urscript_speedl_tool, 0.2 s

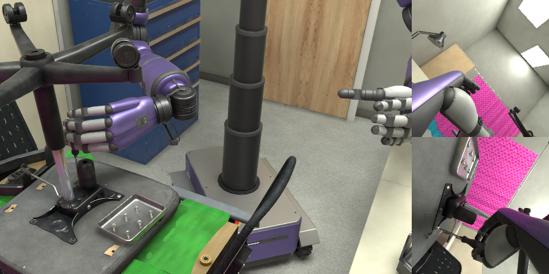R -366 696 1145, -97 18 17, -19 -10 -98, 26, tips 26 55 217, 37 106 219, 7 109 219, -22 105 212, -48 107 191. L 424 525 1064, -99 -10 -11, -13 24 96, 168, tips 26 18 216, 37 -182 218, 7 -183 219, -22 -184 213, -49 -181 180. Camera 1605, 1 52 86, 100 -2 0

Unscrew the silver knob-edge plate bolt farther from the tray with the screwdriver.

speedl(in_tool([0.000, 0.000, 0.000, 0.00, 0.00, 0.00]), a=5) # right
rq_move(237) # right
set_thumb([0.000, 0.000, 0.000]) # right
set_index([0.000, 0.000, 0.000]) # right
set_middle([0.000, 0.000, 0.000]) # right
set_ring([0.000, 0.000, 0.000]) # right
set_little([0.000, 0.000, 0.000]) # right
speedl(in_tool([0.000, 0.000, 0.000, 0.00, 0.00, 0.00]), a=5) # left
rq_move(0) # left
set_thumb([0.000, 0.000, 0.000]) # left
set_index([0.000, 0.000, 0.000]) # left
set_middle([0.000, 0.000, 0.000]) # left
set_ring([0.000, 0.000, 0.000]) # left
set_little([0.000, 0.000, 0.000]) # left
